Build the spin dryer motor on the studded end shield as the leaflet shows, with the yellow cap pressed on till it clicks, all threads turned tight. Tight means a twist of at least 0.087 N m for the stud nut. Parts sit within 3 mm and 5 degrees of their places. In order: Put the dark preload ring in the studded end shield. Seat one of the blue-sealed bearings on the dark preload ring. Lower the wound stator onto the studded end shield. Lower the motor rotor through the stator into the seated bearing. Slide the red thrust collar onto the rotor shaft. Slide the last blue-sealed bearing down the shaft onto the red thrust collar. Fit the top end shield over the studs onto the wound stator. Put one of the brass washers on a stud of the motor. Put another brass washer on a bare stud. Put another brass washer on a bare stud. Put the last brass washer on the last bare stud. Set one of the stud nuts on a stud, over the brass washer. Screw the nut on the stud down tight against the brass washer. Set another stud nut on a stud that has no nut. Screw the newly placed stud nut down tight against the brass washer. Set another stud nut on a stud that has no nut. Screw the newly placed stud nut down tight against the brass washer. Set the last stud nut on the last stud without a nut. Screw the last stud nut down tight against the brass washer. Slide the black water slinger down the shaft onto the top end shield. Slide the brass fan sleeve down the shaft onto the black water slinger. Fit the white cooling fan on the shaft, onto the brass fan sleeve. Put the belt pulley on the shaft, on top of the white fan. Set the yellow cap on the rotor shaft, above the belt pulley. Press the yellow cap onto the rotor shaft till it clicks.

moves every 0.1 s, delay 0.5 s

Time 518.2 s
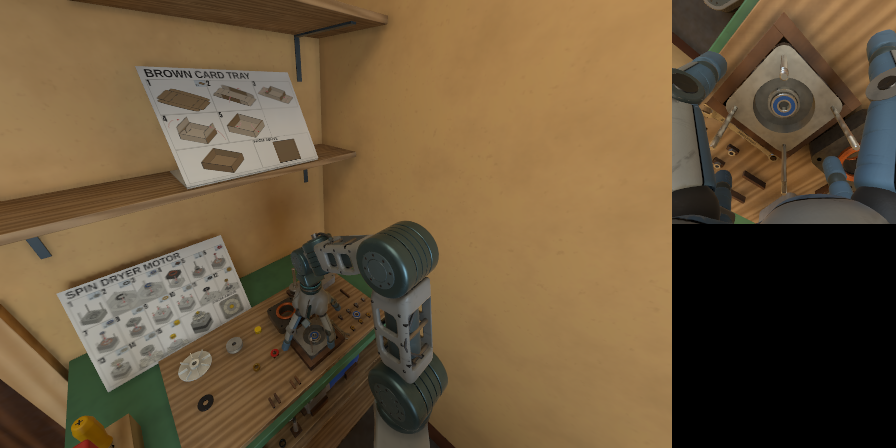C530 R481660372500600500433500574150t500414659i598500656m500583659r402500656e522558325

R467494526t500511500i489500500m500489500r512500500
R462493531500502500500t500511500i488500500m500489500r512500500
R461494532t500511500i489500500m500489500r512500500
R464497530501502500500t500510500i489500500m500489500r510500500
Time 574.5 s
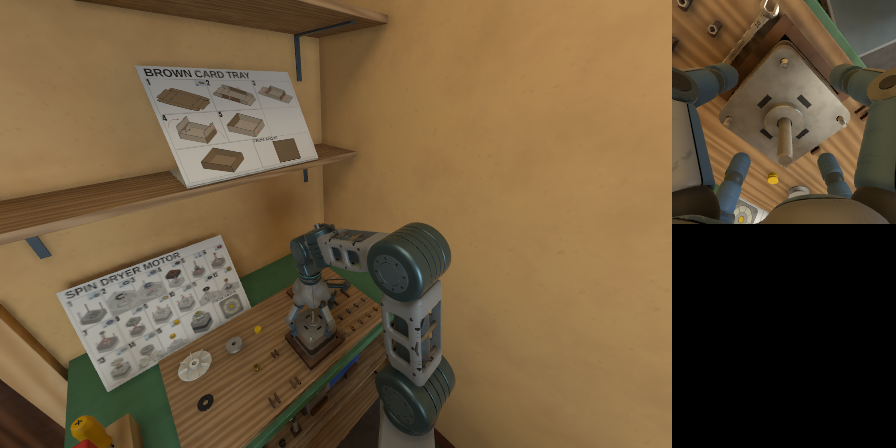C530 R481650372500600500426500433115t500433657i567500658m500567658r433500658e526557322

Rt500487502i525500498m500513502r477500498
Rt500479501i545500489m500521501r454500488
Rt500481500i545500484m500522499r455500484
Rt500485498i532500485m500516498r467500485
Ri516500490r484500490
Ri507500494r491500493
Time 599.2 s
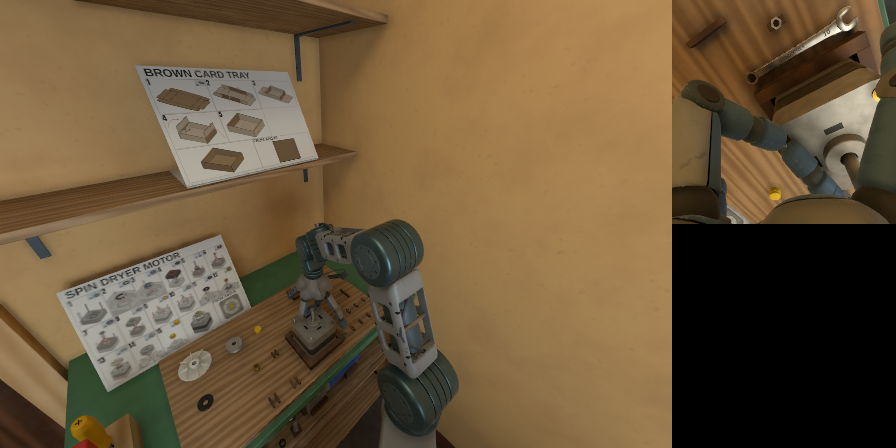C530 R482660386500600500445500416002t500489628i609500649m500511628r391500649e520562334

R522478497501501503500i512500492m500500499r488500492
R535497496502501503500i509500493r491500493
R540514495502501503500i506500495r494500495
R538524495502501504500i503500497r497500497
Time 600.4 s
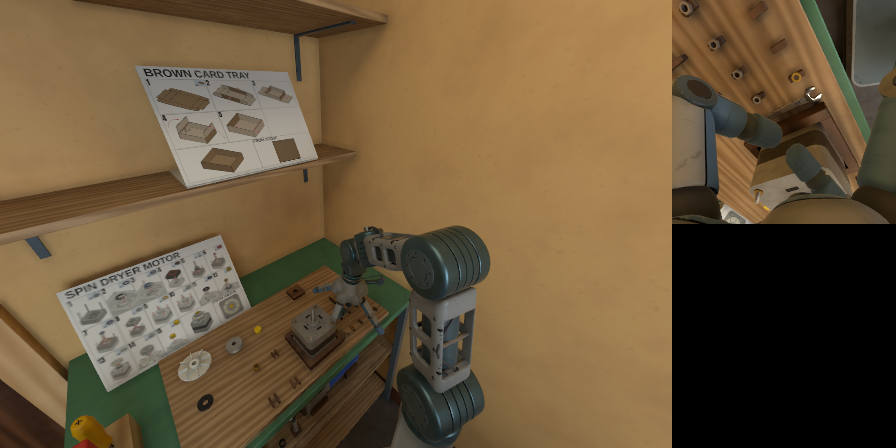C530 R508660383490599507443500418012t500485627i623500639m500515627r377500639e538558323

R500500500
hold
R500501500
R500510500t500501500m500499500
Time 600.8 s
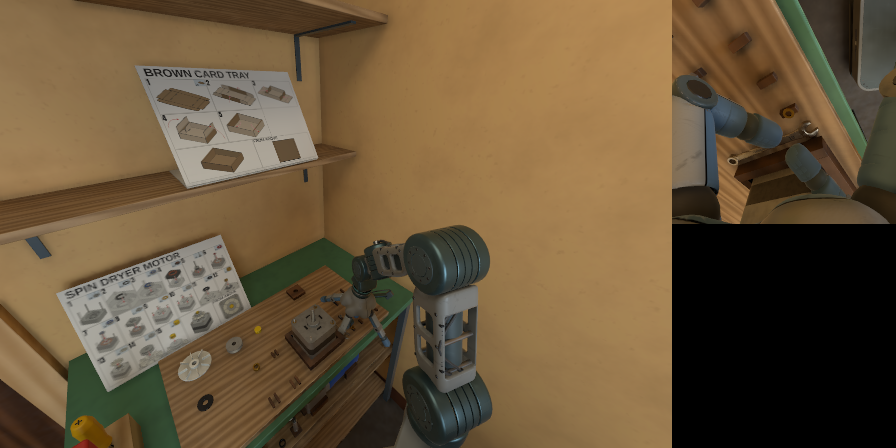C530 R512670382487599509442500418012t500485627i624500639m500515627r376500638e540559325

R500519500
R500520500
R500516500
R500509500
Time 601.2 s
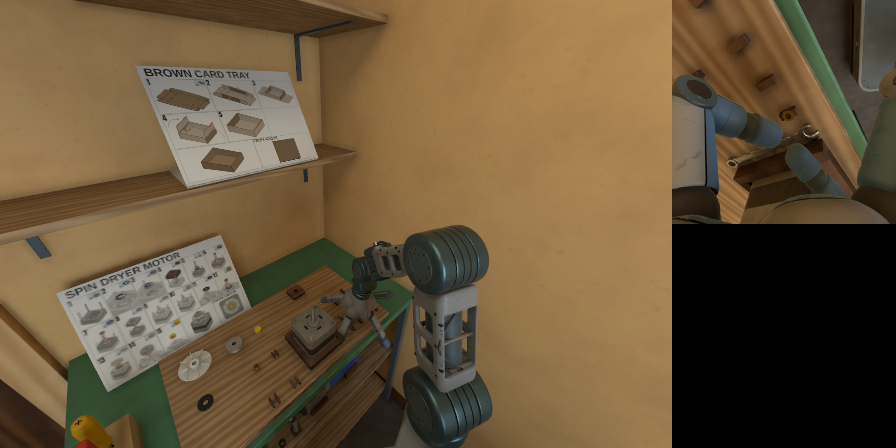C530 R512671382487599510442500419012t500485627i624500639m500515627r376500638e540559326

hold
hold
hold
Rt500505500m500495500
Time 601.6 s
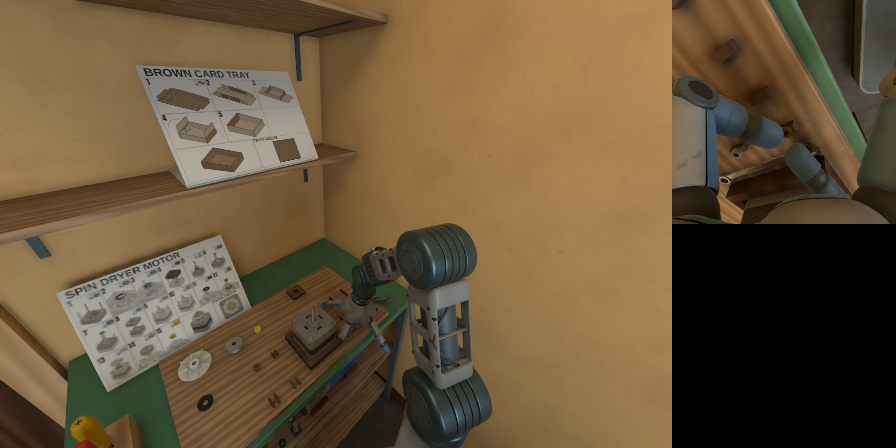C530 R512678382488599509442500419010t500485627i624500639m500515627r376500638e539561330

hold
Rt500505500m500495500
Rt500505500m500495500
Rt500501498m500498498r501500501
Rt500501497i497500503m500497496r506500505
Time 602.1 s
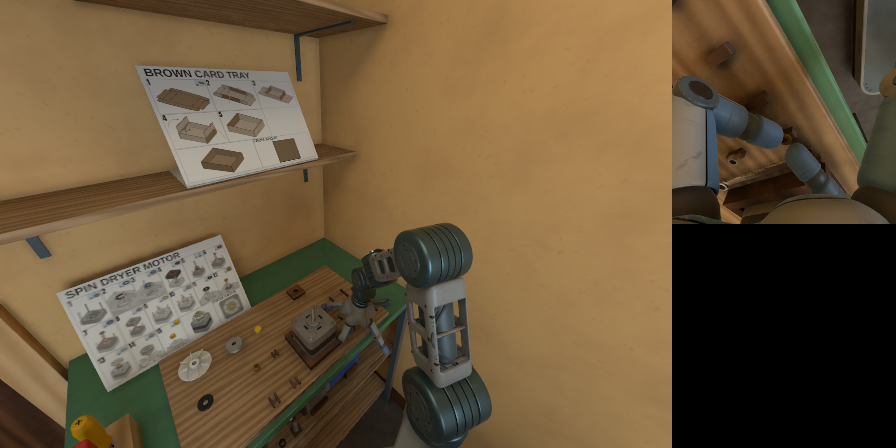C530 R512680382488599509442500419010t500485627i624500639m500515627r376500638e538561332

R500496500i495500504r507500506
R500486500i494500505r507500506
R500474499t500502499i495500504m500498498r507500505
R499464499499499499500i493500505r506500505
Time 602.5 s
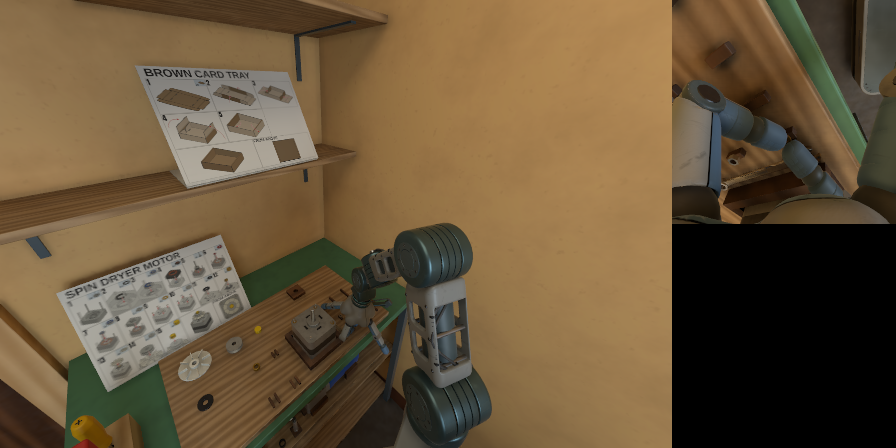C530 R512680382488599510442501419002t500490629i624500639m500511629r376500638e538561332

R495456497498499498500i493500505
R490452493497499497500i494500504r504500503
R482456487497499496500i495500503r499500499
R472467479497499496500e498497486
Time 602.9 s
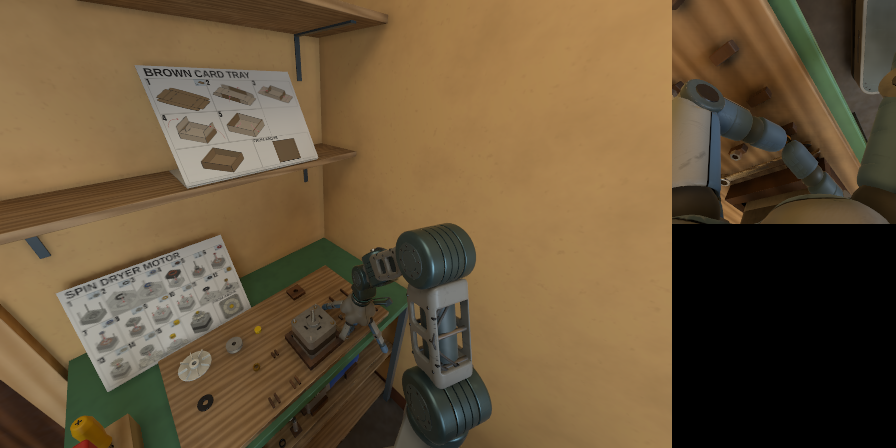C530 R512678382488599509442500419003t500489627i620500641m500511628r381500643e539560329

R464481473497499496500r499500499
R460495469497499496500r502500501
R458503468497498497500
R461505470497498497500t500501499r503500502
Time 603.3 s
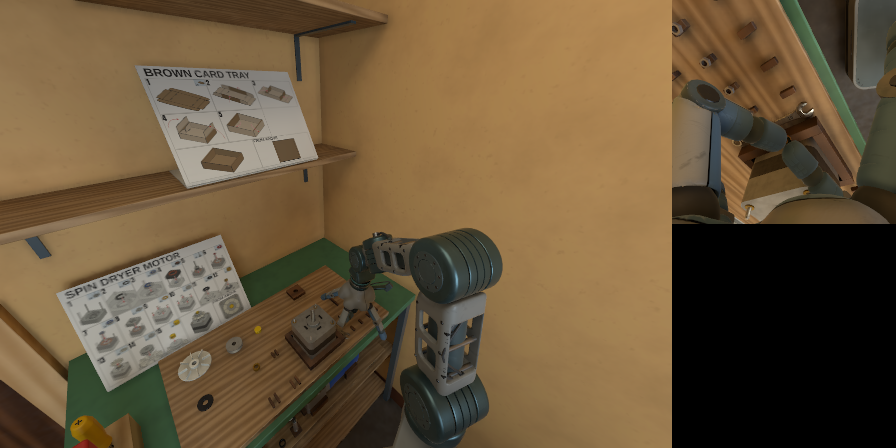C530 R510659381490599508443501418003t500490628i612500647m500511628r388500648e541557319

R469504475497499497500
R476503481
R484502488
R494501494499499500500
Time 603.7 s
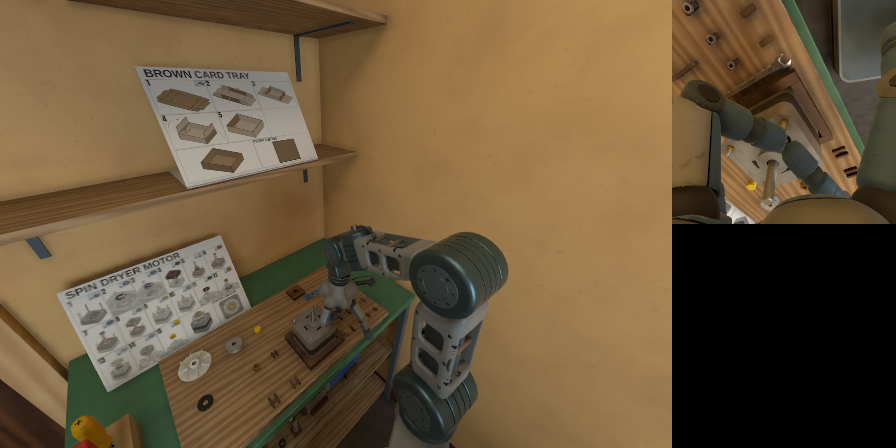C530 R496650370496600504444501417003t500490628i609500649m500511628r388500648e539556314

R499500499
hold
hold
R500501500
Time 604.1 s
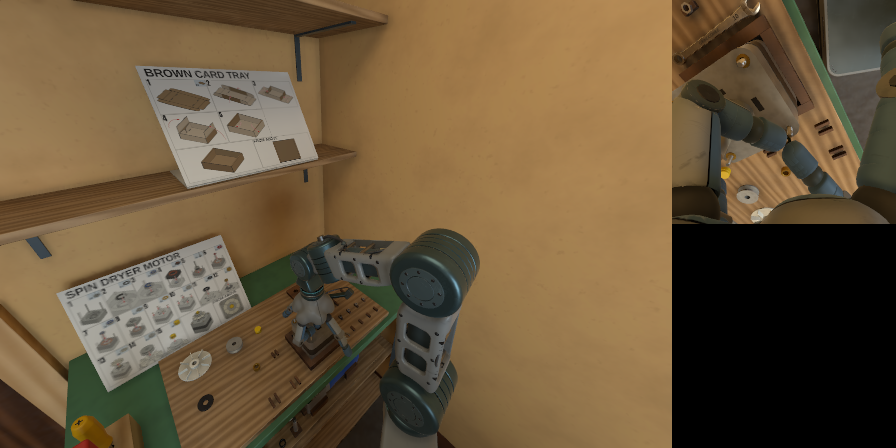C530 R483652359500600501445501416003t500489628i609500649m500511628r390500649e532556315

R500503501
R500505501
R500505501
R500505501
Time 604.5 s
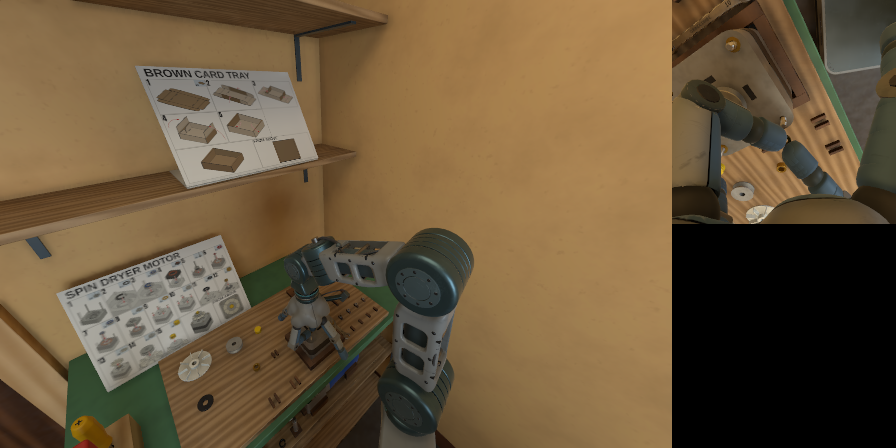C530 R481652357500600500446500416003t500489628i609500649m500511628r391500649e531556316

R500506500
R500506500
R500505500
R500505500
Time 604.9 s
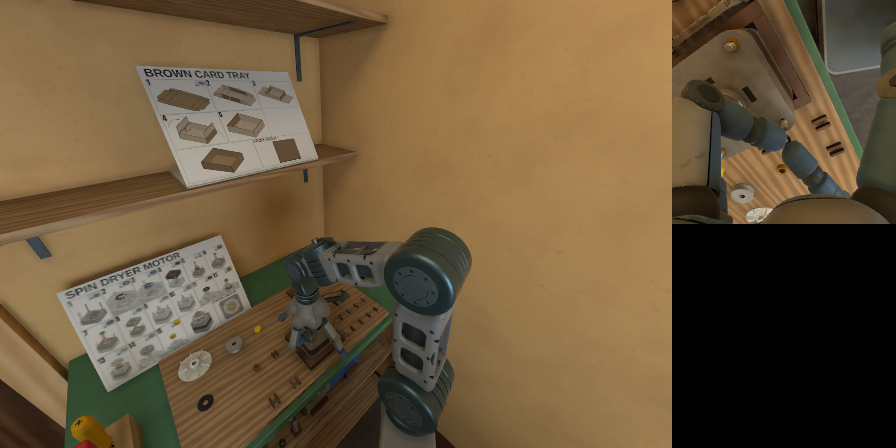C530 R481653358500600500446500416003t500489628i609500649m500511628r391500649e531556316

R500506500
R500506500
R500506500
R500506500
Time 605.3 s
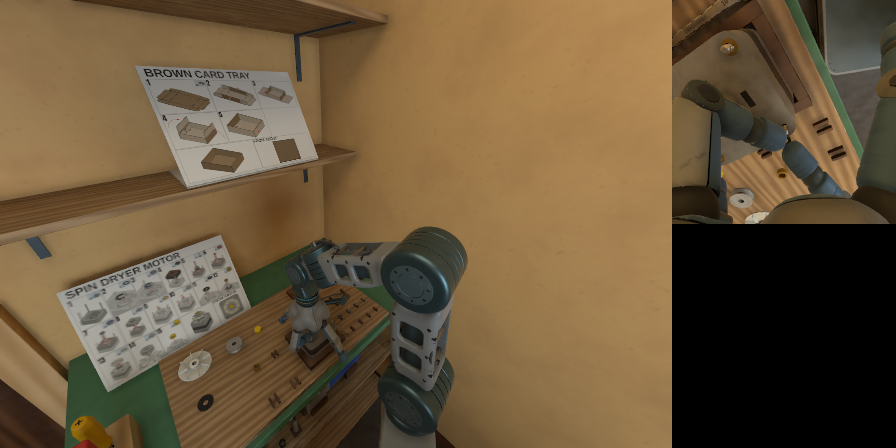C530 R481656358500600500446500416003t500489628i609500649m500511628r391500649e529556317

R500505500
R500503500
hold
hold
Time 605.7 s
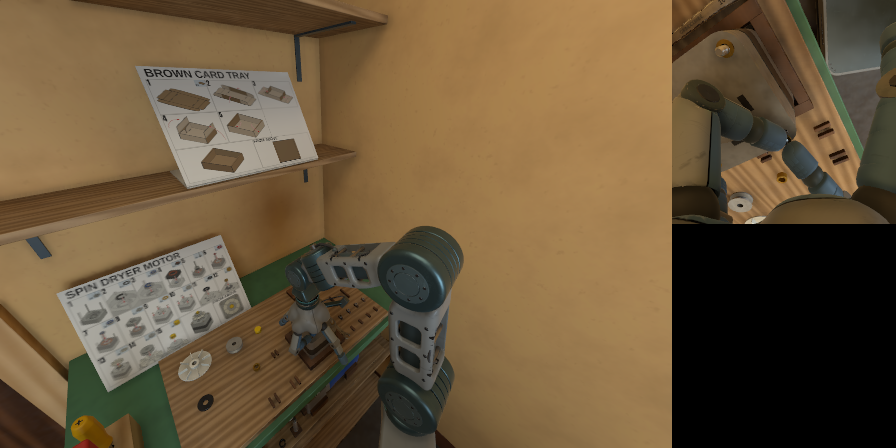C530 R481658358500600500446500416003t500489628i609500649m500511627r391500649e529556318

hold
Rt500501500m500499500
Rt500498500m500502500
R500499500t500496500m500504500
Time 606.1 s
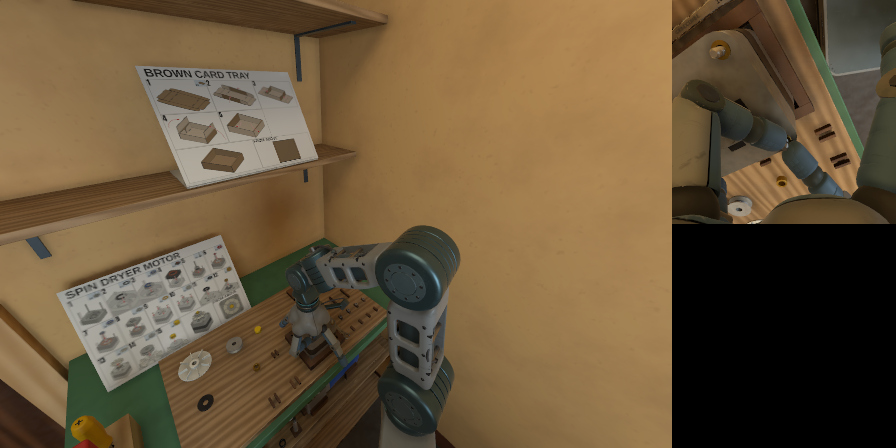C530 R481660358500600500446500416003t500489628i609500649m500511627r391500649e528556318

R500489500m500504500
R501479502t500497500i502500499r498500499
R507477510500501500500i508500495r492500494
R515482519500503500500i510500493r489500492
R523495529499504501500i510500492r489500492
R528506535499504502500i508500493r492500494
R530512539500505502500i506500495
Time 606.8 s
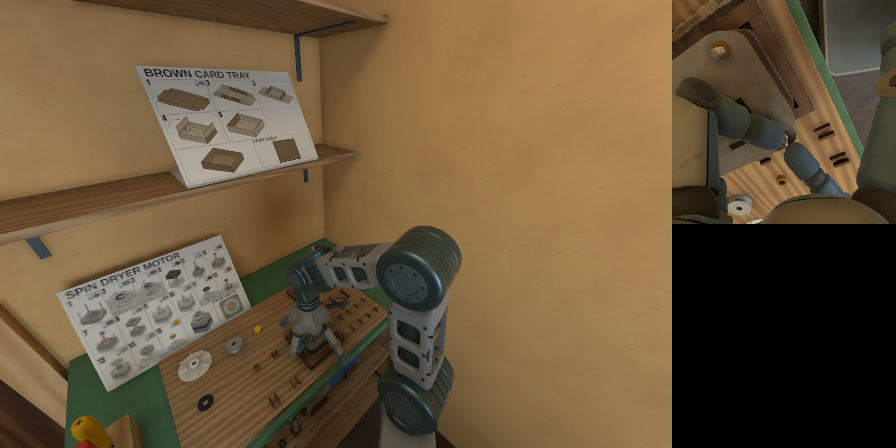C530 R481658358500600500446500416009t500486628i609500649m500514628r391500649e529556318

R531513539500505501500r497500497
R531513538500505501500
R530514538500505502500
R530514538500506502500
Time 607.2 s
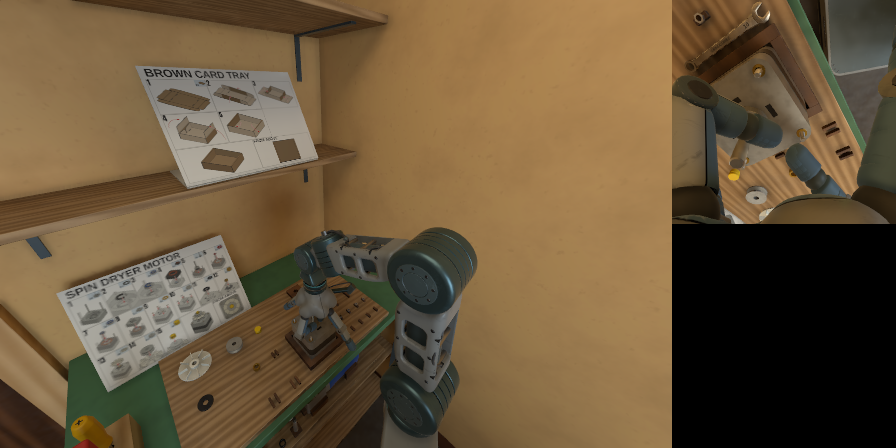C530 R487651365499600500443499418011t500485628i618500643m500515628r381500643e532556318

R530513538501506501500
R530513538501505501500
R530513537501505502500
R528514535501505502500
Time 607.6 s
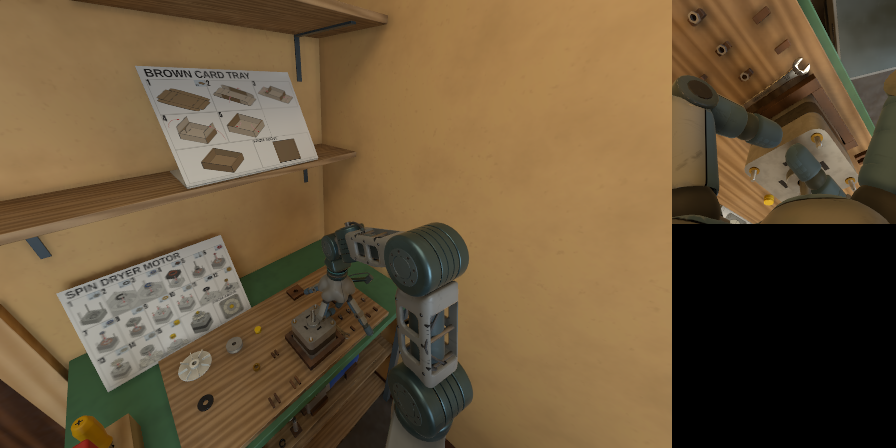C530 R500656382496600499437497422011t500485628i624500638m500515628r377500639e533558326

R524514530501504501500
R517514522500503501500
R510512514
R505507507501501500500
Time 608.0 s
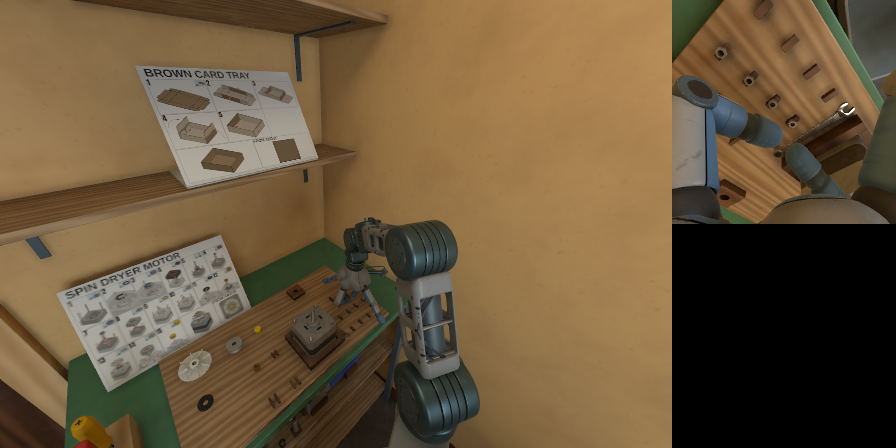C530 R513662398494600498431495427011t500485628i624500638m500515628r376500638e535563339

R501502502
hold
hold
R500510500
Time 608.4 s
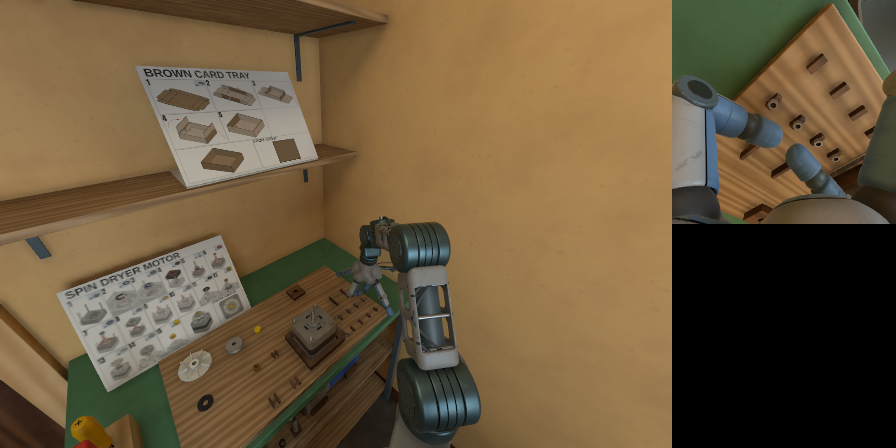C530 R524669411491600498427492432011t500485628i624500638m500515628r376500638e539570349

R500520500
R500522500
R500516500
R499509499
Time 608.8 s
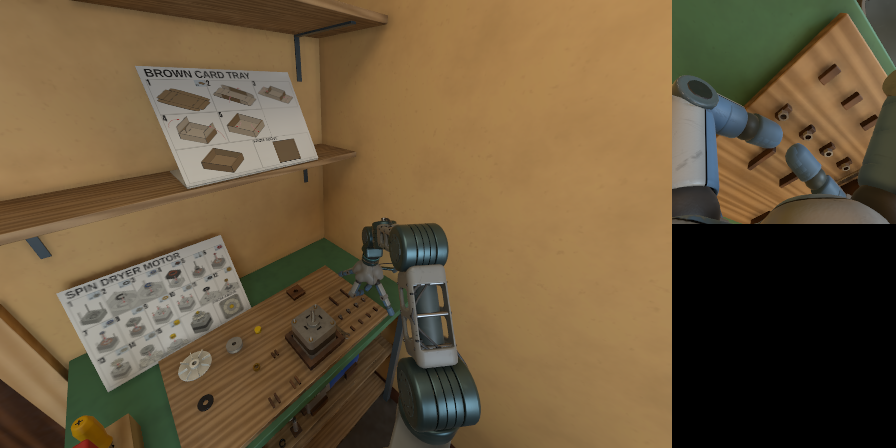C530 R525670413491600499427493432011t500485628i624500638m500515628r376500638e540571351

hold
R500500500
hold
Rt500505500m500495500
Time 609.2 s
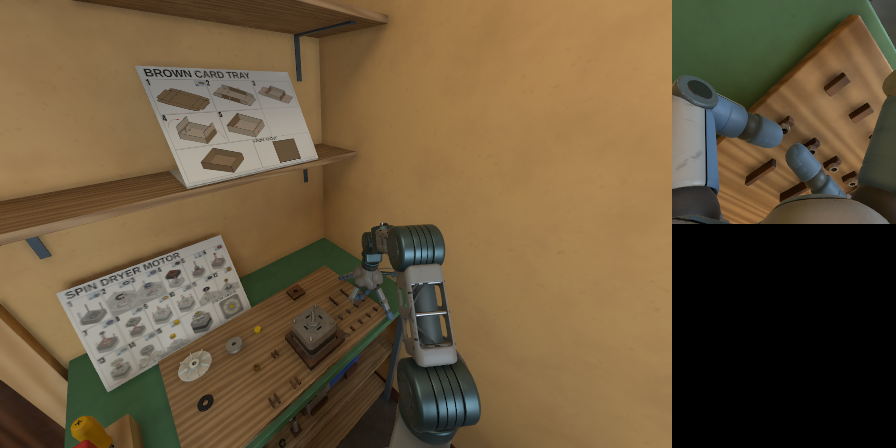C530 R525677413491600499427493432011t500485628i624500638m500515628r376500638e539574353

hold
Rt500505500m500495500
Rt500505500m500495500
Rt500505500m500495500
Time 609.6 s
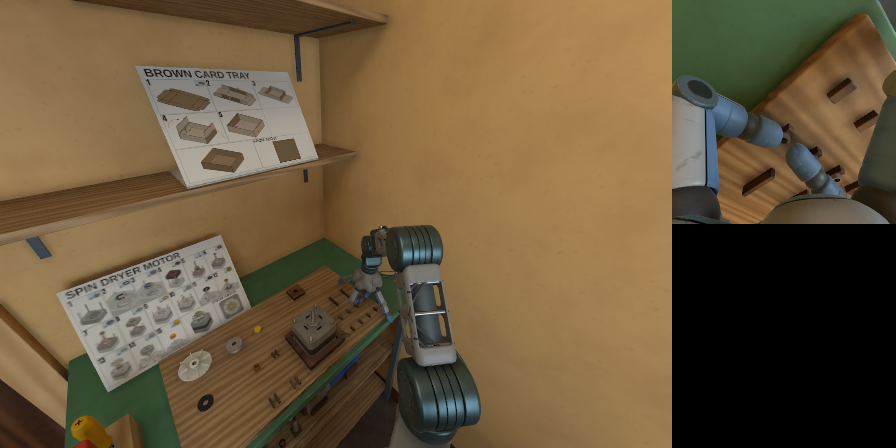C530 R525679413491600499427493432011t500485628i624500638m500515628r376500638e539574354

Rt500501499i499500501m500498498
R499500500t500501496i495500504m500497495r503500503
R499493500t500501496i493500506r506500505
R499482498500502500500r507500506
